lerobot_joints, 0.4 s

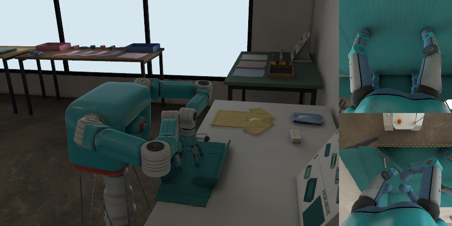R joints 82 40 -67 128 -92 94 -122, 315 -93 65, 0 1 -100, 71 71 1, 5, tips 0 1 123, 19 0 91, 0 20 91, -19 0 91. L joints 83 39 -78 121 -97 85 53, 340 86 12, 0 0 -100, 71 -71 0, 126, tips 0 73 123, 72 0 123, 0 -73 123, -73 0 123. Torso joints 346. Base. Camera 689 -1295 781, -28 89 -35, 96 28 -4
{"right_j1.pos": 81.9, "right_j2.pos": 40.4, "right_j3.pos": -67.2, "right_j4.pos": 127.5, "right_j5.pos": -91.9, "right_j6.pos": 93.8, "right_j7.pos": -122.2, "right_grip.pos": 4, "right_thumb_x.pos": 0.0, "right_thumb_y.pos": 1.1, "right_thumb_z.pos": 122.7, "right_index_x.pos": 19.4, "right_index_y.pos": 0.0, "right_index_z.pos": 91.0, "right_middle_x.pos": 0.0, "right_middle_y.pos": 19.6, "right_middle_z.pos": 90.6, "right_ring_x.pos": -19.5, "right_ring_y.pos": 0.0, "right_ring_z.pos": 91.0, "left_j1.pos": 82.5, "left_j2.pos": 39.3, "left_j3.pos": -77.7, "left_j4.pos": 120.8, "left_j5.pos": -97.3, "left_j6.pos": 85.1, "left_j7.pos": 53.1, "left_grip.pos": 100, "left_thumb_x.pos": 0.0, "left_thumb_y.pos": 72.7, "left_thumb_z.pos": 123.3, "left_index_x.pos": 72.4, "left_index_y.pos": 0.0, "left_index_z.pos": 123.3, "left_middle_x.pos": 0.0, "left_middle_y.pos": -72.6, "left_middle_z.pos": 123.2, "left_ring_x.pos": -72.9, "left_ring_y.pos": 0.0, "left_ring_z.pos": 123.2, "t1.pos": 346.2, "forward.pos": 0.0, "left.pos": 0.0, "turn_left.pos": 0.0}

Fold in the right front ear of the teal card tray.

{"right_j1.pos": 81.9, "right_j2.pos": 40.8, "right_j3.pos": -67.1, "right_j4.pos": 127.4, "right_j5.pos": -91.8, "right_j6.pos": 93.8, "right_j7.pos": -122.8, "right_grip.pos": 5, "right_thumb_x.pos": 0.0, "right_thumb_y.pos": 0.5, "right_thumb_z.pos": 122.3, "right_index_x.pos": 19.7, "right_index_y.pos": 0.0, "right_index_z.pos": 91.8, "right_middle_x.pos": 0.0, "right_middle_y.pos": 19.8, "right_middle_z.pos": 90.6, "right_ring_x.pos": -19.5, "right_ring_y.pos": 0.0, "right_ring_z.pos": 91.6, "left_j1.pos": 81.4, "left_j2.pos": 39.0, "left_j3.pos": -78.4, "left_j4.pos": 119.5, "left_j5.pos": -96.9, "left_j6.pos": 84.5, "left_j7.pos": 52.0, "left_grip.pos": 93, "left_thumb_x.pos": 0.0, "left_thumb_y.pos": 69.4, "left_thumb_z.pos": 124.8, "left_index_x.pos": 62.8, "left_index_y.pos": 0.0, "left_index_z.pos": 126.6, "left_middle_x.pos": 0.0, "left_middle_y.pos": -68.3, "left_middle_z.pos": 124.8, "left_ring_x.pos": -69.9, "left_ring_y.pos": 0.0, "left_ring_z.pos": 124.0, "t1.pos": 345.4, "forward.pos": 0.1, "left.pos": 0.0, "turn_left.pos": 0.0}
